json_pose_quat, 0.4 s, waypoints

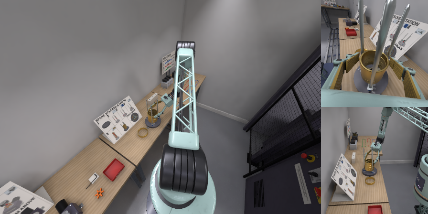R 514 -466 154, 42 76 -50, 88 -48 1, 121. Camera 24 141 987, 39 -60 -70, -84 -54 0
{"arm": {"position": [0.514, -0.466, 0.154], "rotation": [0.253, -0.745, -0.441, -0.433], "gripper": 0.121}}

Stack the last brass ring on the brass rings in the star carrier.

{"arm": {"position": [0.508, -0.475, 0.160], "rotation": [0.254, -0.743, -0.445, -0.431], "gripper": 0.122}}
